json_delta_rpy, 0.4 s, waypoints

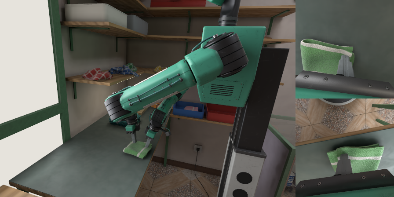R 387 -22 830, 28 0 -96, -2 100 0, 0. L 478 -38 830, -17 -1 -99, 3 -100 0, 0. Base. Camera 141 830 1387, 28 -92 -28, -95 -30 5

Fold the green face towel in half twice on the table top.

{"right": {"position": {"x": -0.1, "y": -0.2, "z": -0.4}, "rotation": {"roll": -0.1, "pitch": -0.1, "yaw": 0.0}, "grip": 0.03}, "left": {"position": {"x": 0.7, "y": 1.8, "z": -0.5}, "rotation": {"roll": -0.1, "pitch": 0.0, "yaw": 0.0}, "grip": 0.04}}
